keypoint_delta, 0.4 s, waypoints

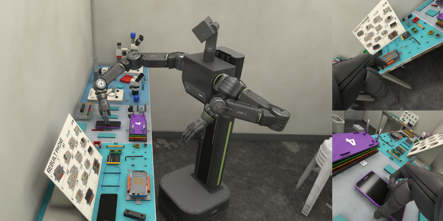R -274 959 1600, 21 98 6, 22 1 -98, 59, tips 8 -7 104, 17 29 61, 3 101 103, -12 102 97, -16 28 52. L 186 809 1200, 0 100 0, 94 0 33, 81, tips 13 10 103, 18 -89 104, 3 -90 105, -11 -90 102, -24 -88 86. Base. Camera 1016, 4 48 87, 100 -7 0

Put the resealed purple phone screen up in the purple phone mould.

R501536498499501505500501496t500500500i500500500r500500500 L500500500 B500500500
